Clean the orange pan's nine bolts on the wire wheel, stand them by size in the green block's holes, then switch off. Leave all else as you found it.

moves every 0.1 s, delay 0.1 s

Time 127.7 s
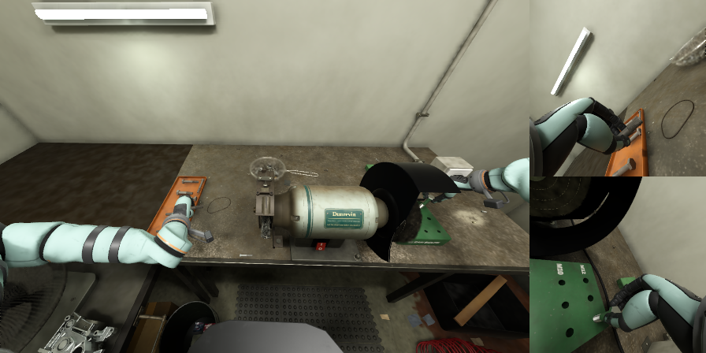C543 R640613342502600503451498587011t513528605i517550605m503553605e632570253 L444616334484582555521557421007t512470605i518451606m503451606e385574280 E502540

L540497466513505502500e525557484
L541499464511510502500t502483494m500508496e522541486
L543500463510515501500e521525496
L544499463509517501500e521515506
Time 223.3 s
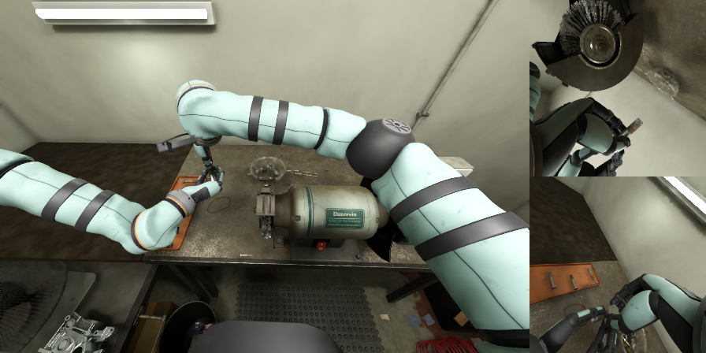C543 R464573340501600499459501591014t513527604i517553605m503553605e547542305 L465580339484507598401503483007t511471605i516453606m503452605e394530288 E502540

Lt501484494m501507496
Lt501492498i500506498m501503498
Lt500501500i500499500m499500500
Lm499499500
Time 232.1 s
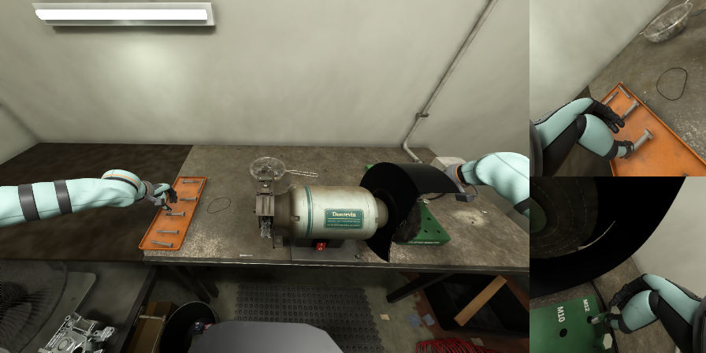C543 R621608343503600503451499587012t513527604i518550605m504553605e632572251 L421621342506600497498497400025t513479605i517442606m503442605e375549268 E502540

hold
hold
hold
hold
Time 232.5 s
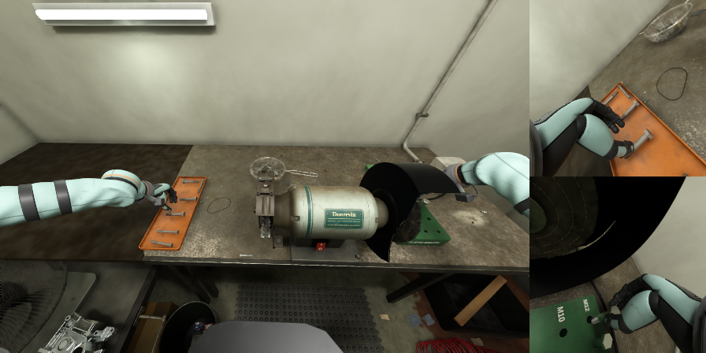C543 R621608343503600503451499587012t513527604i518550605m504553605e632572251 L421621342506600497498497400025t513479605i517442606m503442605e375549268 E502540

Rt501510498
hold
hold
hold
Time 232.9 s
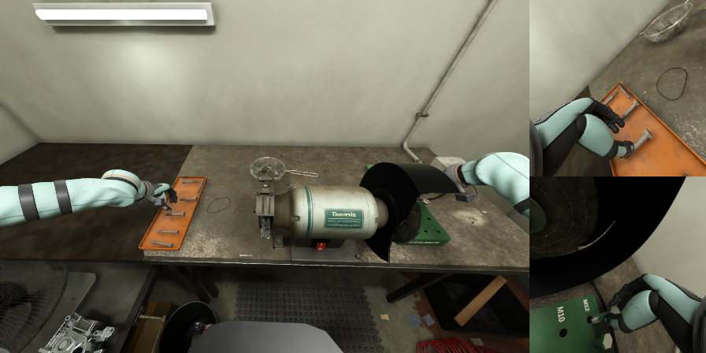C543 R621608343503600503451499587012t513527605i518550605m504553605e632572251 L421621342506600497498497400025t513479605i517442606m503442605e375549268 E502540

hold
hold
hold
hold
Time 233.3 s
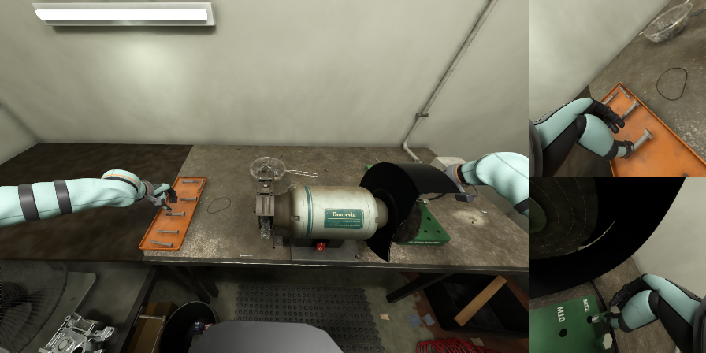C543 R621608343503600503451499587012t513527605i518550605m504553605e632572251 L421621342506600497498497400025t513479605i517442606m503442605e375549268 E502540

hold
hold
hold
hold
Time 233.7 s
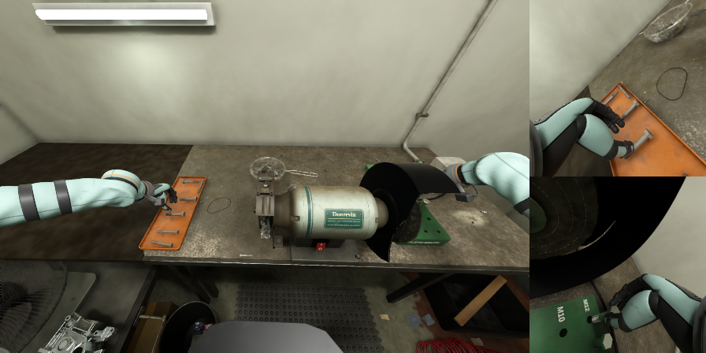C543 R621608343503600503451499587012t513527605i518550605m504553605e632572251 L421621342506600497498497400025t513479605i517442606m503442605e375549268 E502540

hold
hold
hold
hold
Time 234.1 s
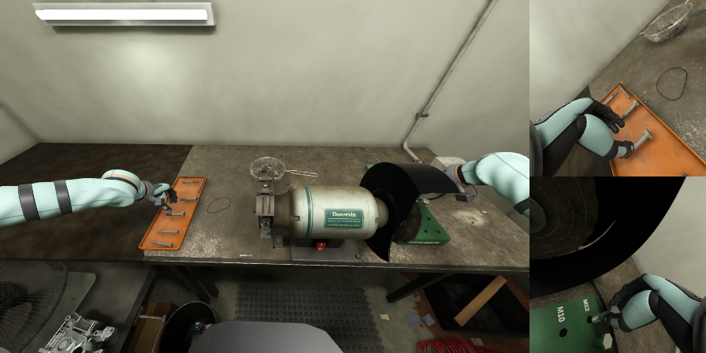C543 R621608343503600503451499587012t513527605i518550605m504553605e632572251 L421621342506600497498497400025t513479605i517442606m503442605e375549268 E502540

hold
hold
hold
hold
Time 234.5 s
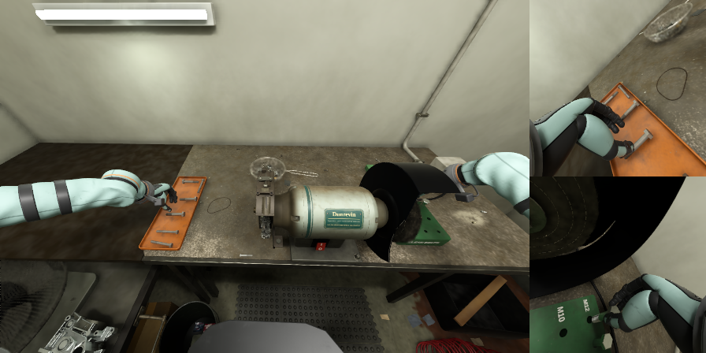C543 R621608343503600503451499587012t513527605i518550605m504553605e632572251 L421621342506600497498497400025t513479605i517442606m503442605e375549268 E502540

hold
hold
hold
hold
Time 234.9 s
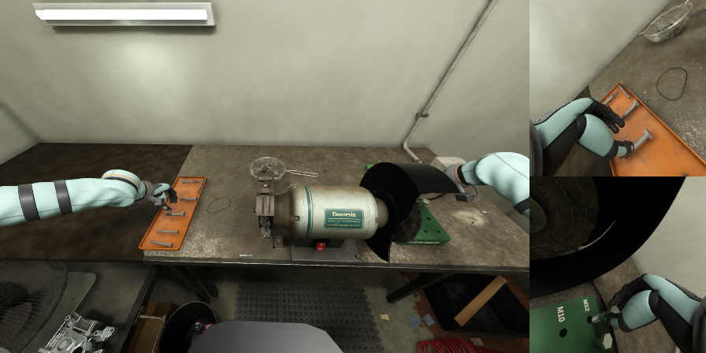C543 R621608343503600503451499587012t513527605i518550605m504553605e632572251 L421621342506600497498497400025t513479605i517442606m503442605e375549268 E502540

hold
hold
hold
hold
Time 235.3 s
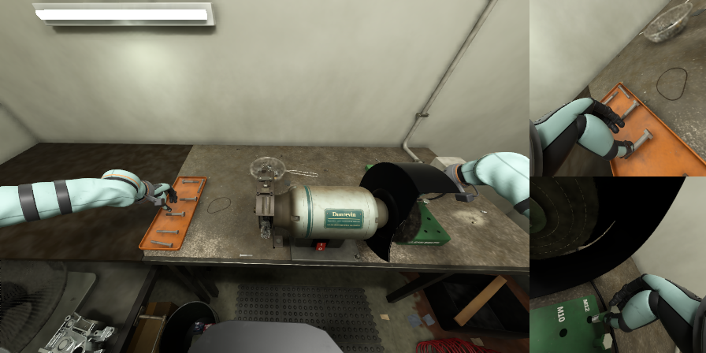C543 R621608343503600503451499587012t513527605i518550605m504553605e632572251 L421621342506600497498497400025t513479605i517442606m503442605e375549268 E502540

hold
hold
hold
hold
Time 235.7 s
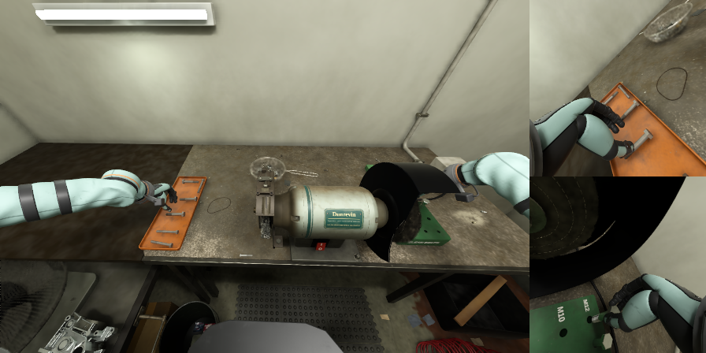C543 R621608343503600503451499587012t513527605i518550605m504553605e632572251 L421621342506600497498497400025t513479605i517442606m503442605e375549268 E502540

hold
hold
hold
hold
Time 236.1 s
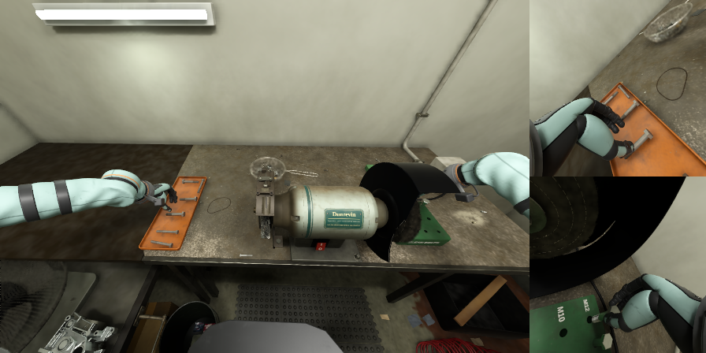C543 R621608343503600503451499587012t513527605i518550605m504553605e632572251 L421621342506600497498497400025t513479605i517442606m503442605e375549268 E502540

hold
hold
hold
hold
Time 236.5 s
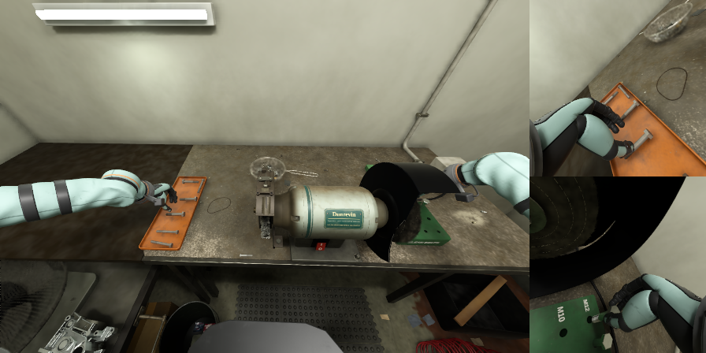C543 R621608343503600503451499587012t513527605i518550605m504553605e632572251 L421621342506600497498497400025t513479605i517442606m503442605e375549268 E502540

hold
hold
hold
hold
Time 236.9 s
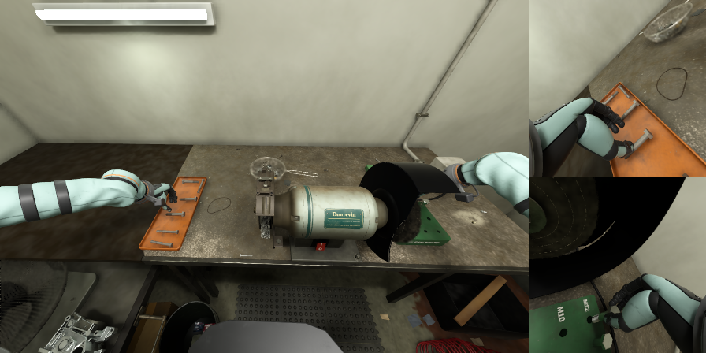C543 R621608343503600503451499587012t513527605i518550605m504553605e632572251 L421621342506600497498497400025t513479605i517442606m503442605e375549268 E502540

hold
R499505499 L500505499t500498500i500503500m501502500
R498508498 L500509499t500496499i500504499
R498507499 L500515498t500491498i500507498m500503499
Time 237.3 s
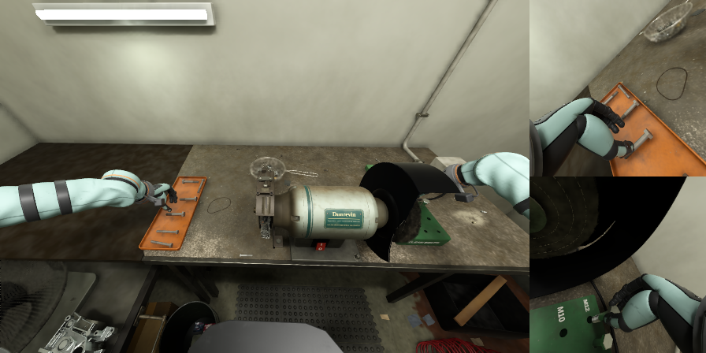C543 R620609343503600503451499587012t513527605i518550605m504553605e632572251 L421621342506600497498497400024t513479605i517443606m503442605e375549268 E502540

R499505499 L500520498500501500500t500499500i500501500m500501500
R500504499 L500520499m500501500
R500504499t500510496i499497499 L500517499500500500500t500503501
R501506499 L500514499i500499500
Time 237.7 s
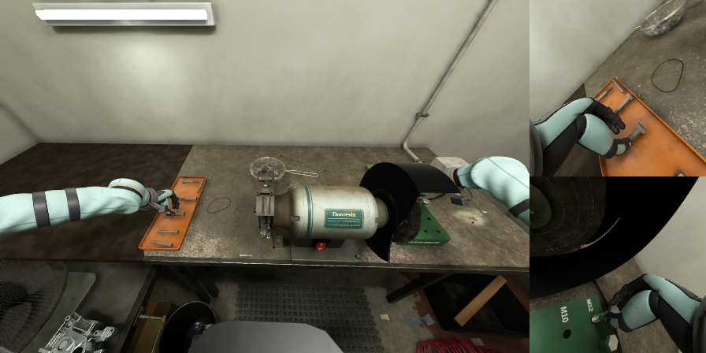C543 R620611343503600503451499587012t513527605i518550605m504553605e632574250 L421628342506600497497497400017t513475604i517446605m503445605e375553269 E502540

R501506499 L501511499
R501504499 L500508499
L500505499
hold
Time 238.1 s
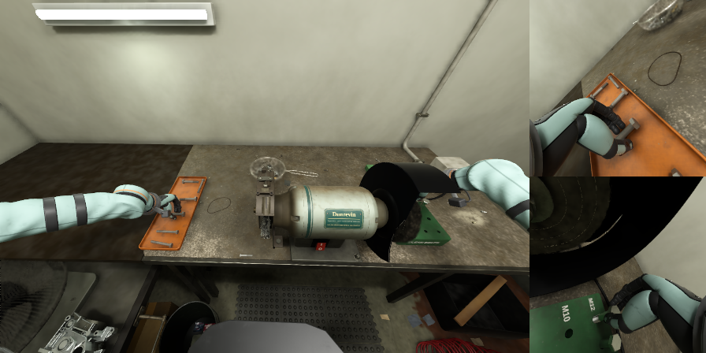C543 R620613343503600503451499587012t513528604i518551605m504553605e632575250 L421633342506600497497497400019t513476605i518445605m504445605e376556270 E502540

hold
Lm500499501
Lt500499500
Lt500494500i500505500m500504501
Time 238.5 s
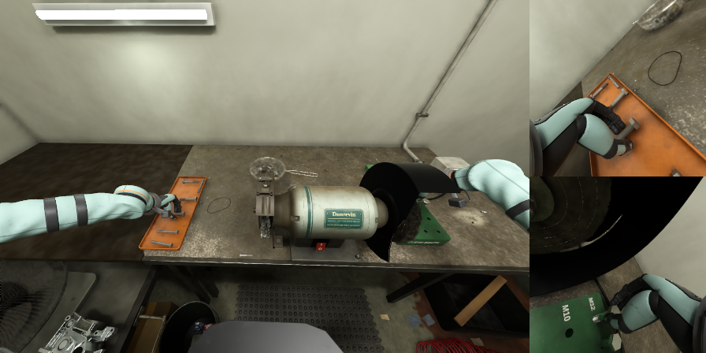C543 R620613343503600503451499587012t513528604i518551605m504553605e632575250 L421633342506600497497497400018t513476605i517445605m504446605e376556270 E502540

hold
Lt500495500i500505500m500504500
Lt500495500i500506500m500505500
Lt500495500i500506500
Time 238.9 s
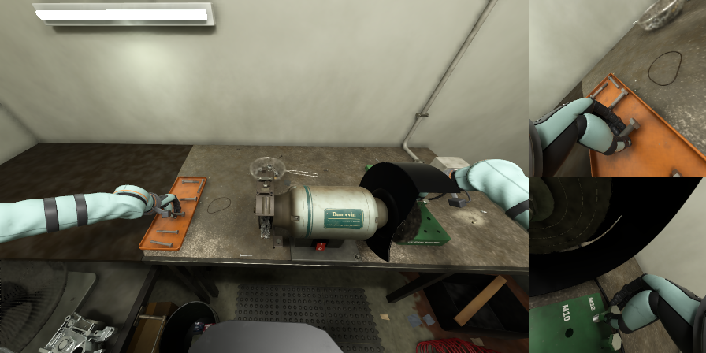C543 R620613343503600503451499587012t513528604i518551605m504553605e632575250 L421633342506600497497497400009t513471605i517450605m504449605e376556270 E502540

Lt500499499i500502499m500500501
Lt500493497i500504498m500500499
Lt501487495i500507496m500502498
Lt502483494i499509496m500503498
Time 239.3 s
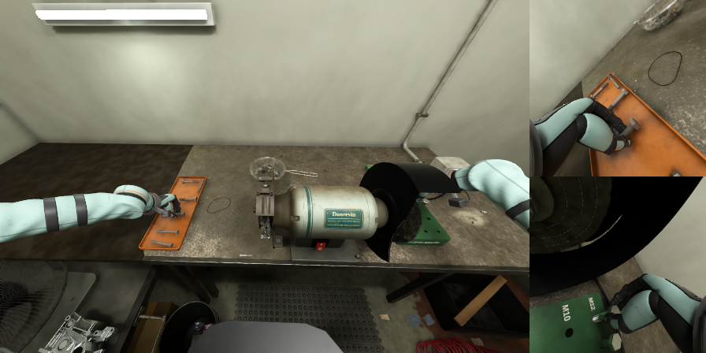C543 R620613343503600503451499587012t513528604i518551605m504553605e632575250 L421633342506600497497497400007t513471605i518452606m504451605e376556270 E502540

Rt499510497 Lt502485495m500504499
Li499509497m500504499
hold
hold
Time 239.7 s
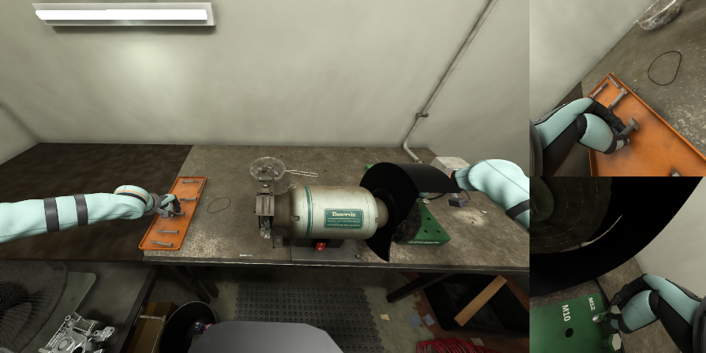C543 R620613343503600503451499587012t513528604i518551605m504553605e632575250 L421633342506600497497497400005t513469604i517452605m504451604e376556270 E502540

hold
hold
hold
L500501499
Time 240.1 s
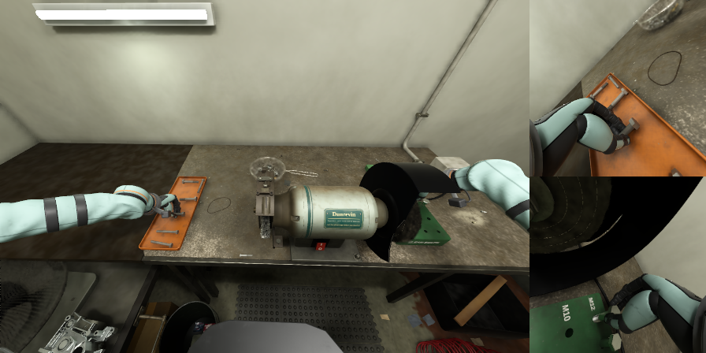C543 R620613343503600503451499587012t513528604i518551605m504553605e632575250 L421633342506600497497497400005t513469604i517452605m504451605e376556270 E502540

L500500499
L500496499
L500491499
L500486499
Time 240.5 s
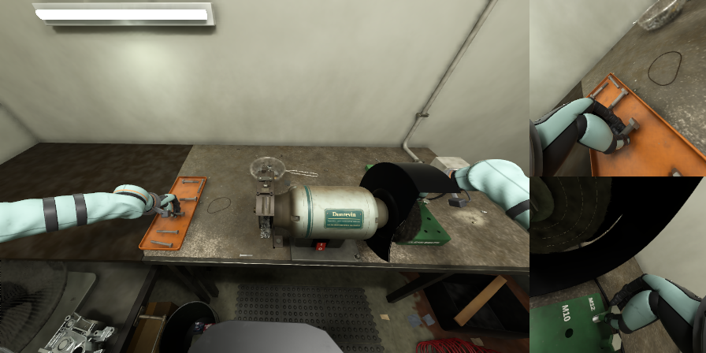C543 R620613343503600503451499587012t513528604i518551605m504553605e632575250 L421633342506600497497497400005t513469604i517452605m504451605e376556270 E502540

L501482499
L501483499
L500488499
L501494500
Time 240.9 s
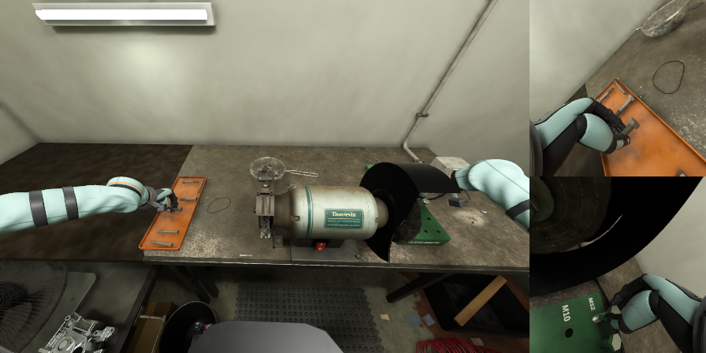C543 R620613343503600503451499587012t513528604i518551605m504553605e632575250 L421625342506600497497497400005t513469604i517452605m504451605e375552268 E502540

hold
L500500499
hold
hold
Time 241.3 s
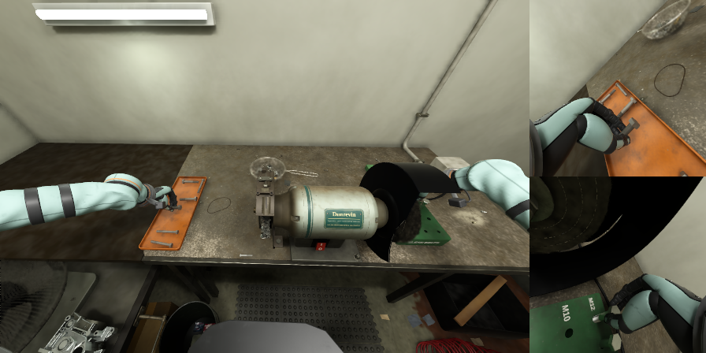C543 R620613343503600503451499587012t513528604i518551605m504553605e632575250 L421624342506600497497497400005t513469604i517452605m504451605e375551268 E502540

hold
hold
hold
hold
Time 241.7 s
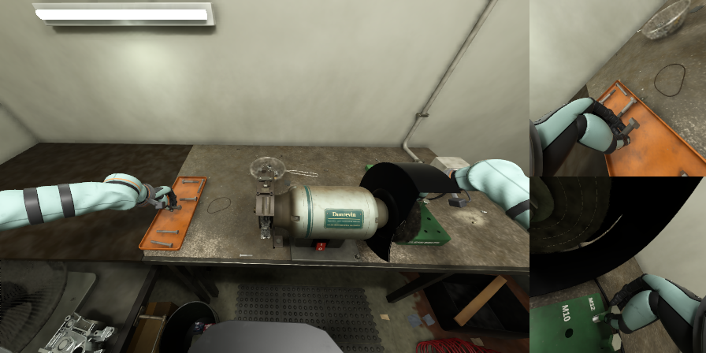C543 R620613343503600503451499587012t513528604i518551605m504553605e632575250 L421624342506600497497497400005t513469604i517452605m504451605e375551268 E502540

hold
hold
hold
hold
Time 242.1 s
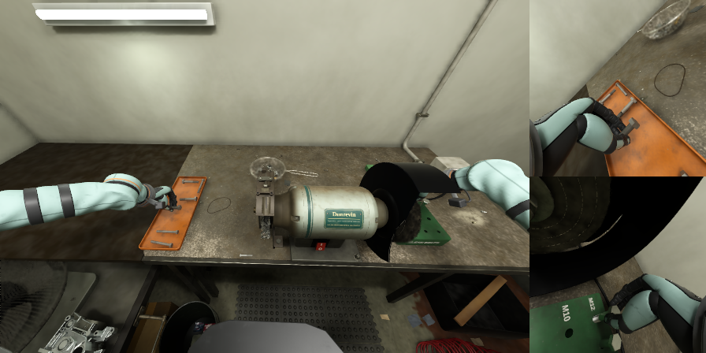C543 R620613343503600503451499587012t513528604i518551605m504553605e632575250 L421624342506600497497497400005t513469604i517452605m504451605e375551268 E502540

hold
hold
hold
hold
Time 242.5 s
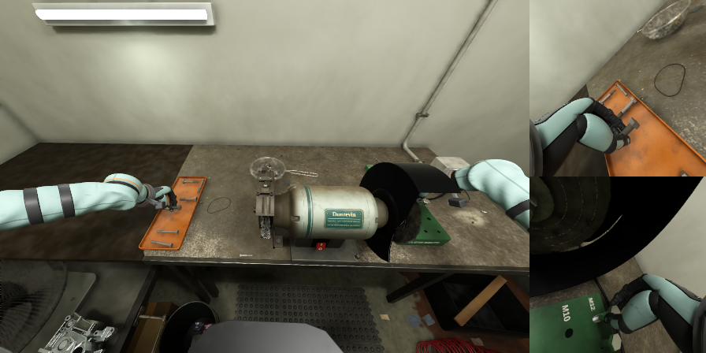C543 R620613343503600503451499587012t513528604i518551605m504553605e632575250 L421624342506600497497497400005t513469604i517452605m504451605e375551268 E502540

hold
hold
hold
hold
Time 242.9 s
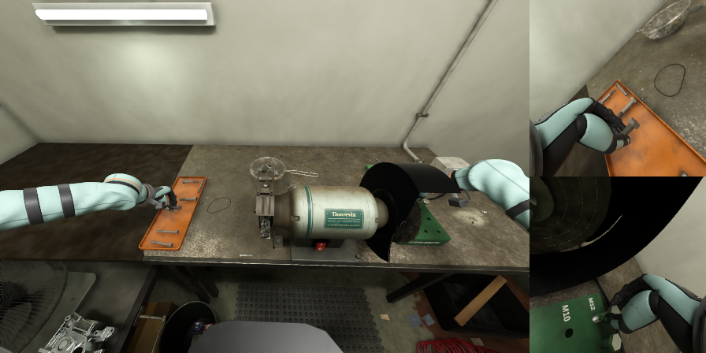C543 R620613343503600503451499587012t513528604i518551605m504553605e632575250 L421624342506600497497497400005t513469604i517452605m504451605e375551268 E502540

hold
hold
hold
hold
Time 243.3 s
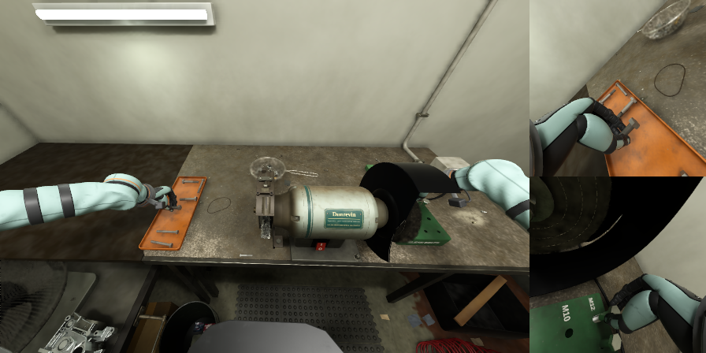C543 R620613343503600503451499587012t513528604i518551605m504553605e632575250 L421624342506600497497497400005t513469604i517452605m504451605e375551268 E502540

hold
Lt501487495m500505497
hold
hold
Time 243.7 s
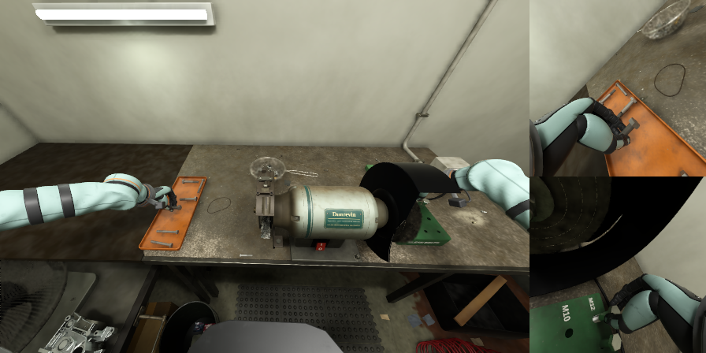C543 R620613343503600503451499587012t513528604i518551605m504553605e632575250 L421624342506600497497497400005t513469604i517452605m503451605e375551268 E502540

hold
hold
hold
hold
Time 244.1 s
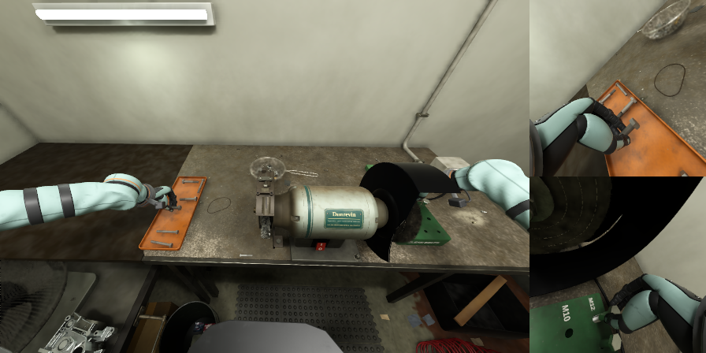C543 R620613343503600503451499587012t513528604i518551605m504553605e632575250 L421624342506600497497497400005t513469604i517452605m503451604e375551268 E502540

hold
hold
hold
hold
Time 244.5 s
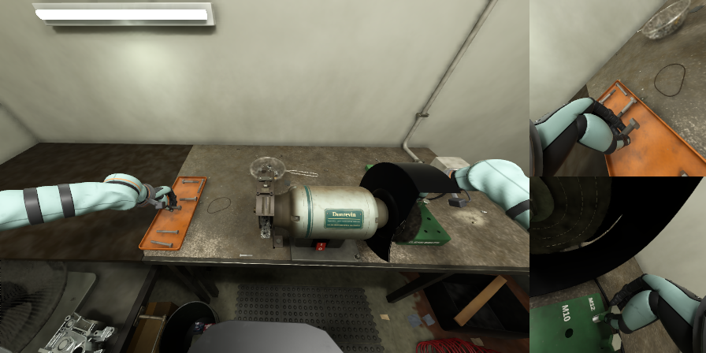C543 R620613343503600503451499587012t513528604i518551605m504553605e632575250 L421624342506600497497497400005t513469604i517452605m503451604e375551268 E502540

hold
hold
hold
Lm500504499
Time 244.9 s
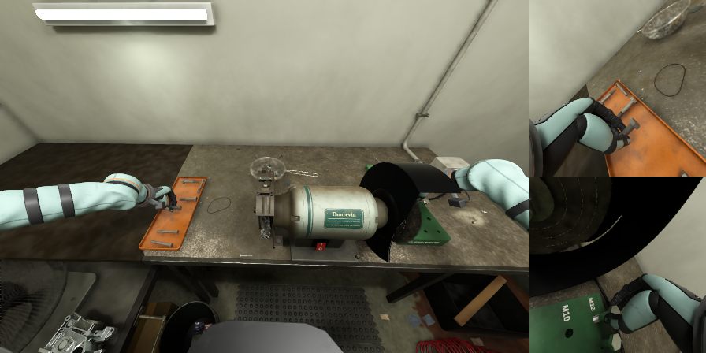C543 R620613343503600503451499587012t513528604i518551605m504553605e632575250 L421624342506600497497497400005t513469604i517452605m503451604e375551268 E502540

hold
hold
hold
hold
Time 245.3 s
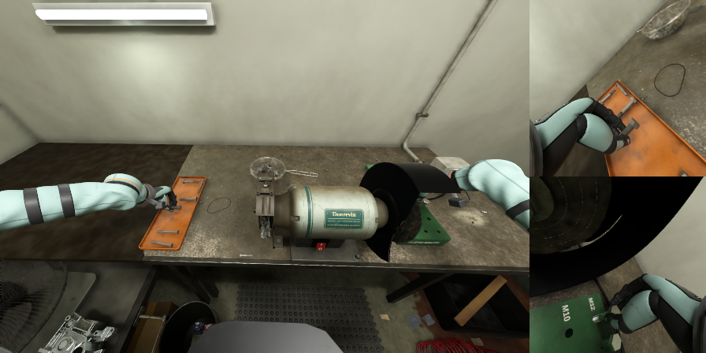C543 R620613343503600503451499587012t513528604i518551605m504553605e632575250 L421624342506600497497497400005t512469604i517452605m503451605e375551268 E502540

hold
hold
hold
hold
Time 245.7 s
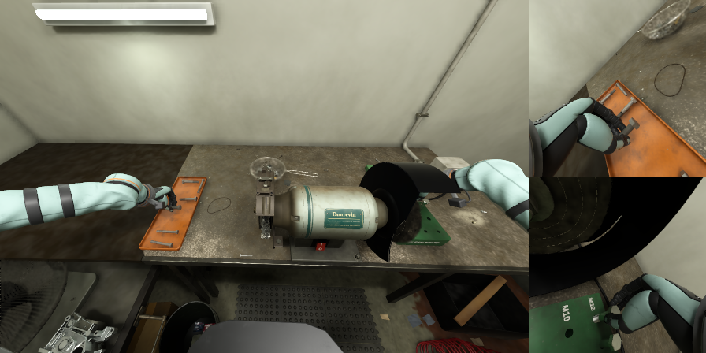C543 R620613343503600503451499587012t513528604i518551605m504553605e632575250 L421624342506600497497497400005t512469604i517452605m503451605e375551268 E502540

hold
hold
Rt499509498
hold
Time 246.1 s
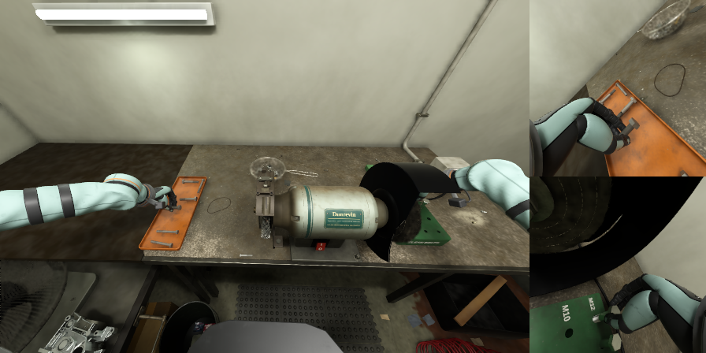C543 R620613343503600503451499587012t513528604i518551605m504553605e632575250 L421624342506600497497497400005t512469604i517452605m503451605e375551268 E502540

hold
hold
hold
hold
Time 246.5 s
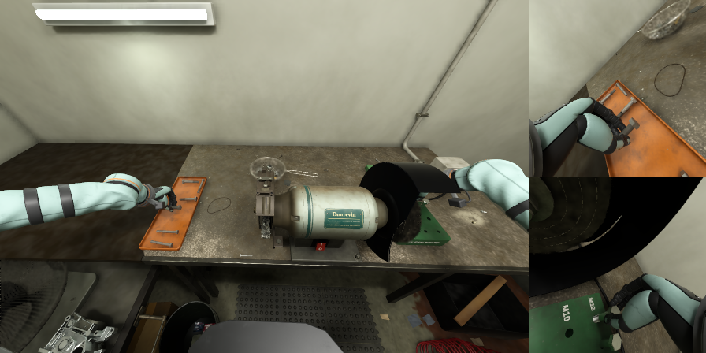C543 R620613343503600503451499587012t512527605i518551605m504553605e632575250 L421624342506600497497497400005t512469604i517452605m503451605e375551268 E502540

hold
hold
hold
hold
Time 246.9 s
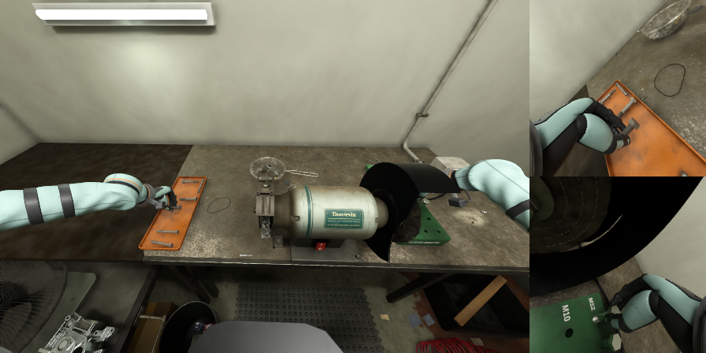C543 R620613343503600503451499587012t512527605i518551605m504553605e632575250 L421624342506600497497497400005t512469604i517452605m503451605e375551268 E502540

hold
hold
hold
hold
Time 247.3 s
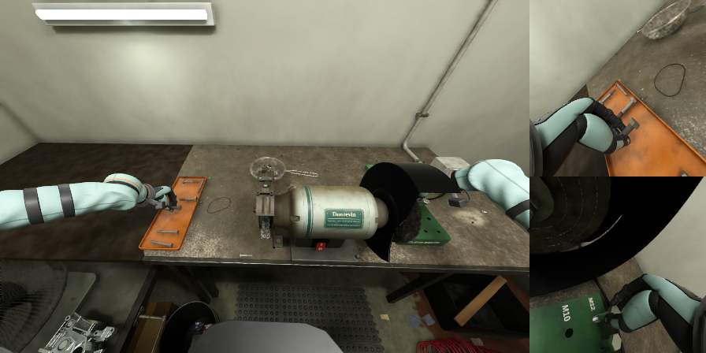C543 R620613343503600503451499587012t512527605i518551605m504553605e632575250 L421624342506600497497497400005t512469604i517452605m503451605e375551268 E502540

hold
hold
hold
Rt501510497i500497499
